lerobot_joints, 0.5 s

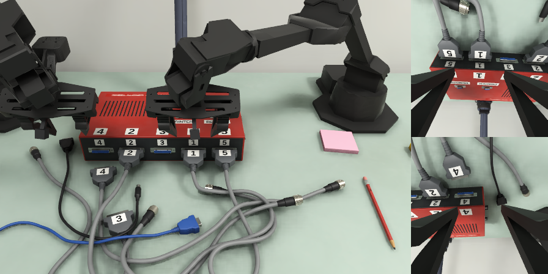R joints 38 21 86 17 96 -144, 318 -195 122, -48 0 -88, 0 -100 -1, 56. L joints 50 48 39 23 110 -125, 324 38 124, -47 -1 -88, 0 -100 1, 64. Camera 833 50 480, -81 2 -59, 1 100 1
{"right_j1.pos": 37.6, "right_j2.pos": 20.9, "right_j3.pos": 85.8, "right_j4.pos": 17.4, "right_j5.pos": 96.3, "right_j6.pos": -144.2, "right_grip.pos": 85, "left_j1.pos": 50.1, "left_j2.pos": 47.5, "left_j3.pos": 39.3, "left_j4.pos": 22.9, "left_j5.pos": 110.1, "left_j6.pos": -125.2, "left_grip.pos": 97}

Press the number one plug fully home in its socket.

{"done": true}
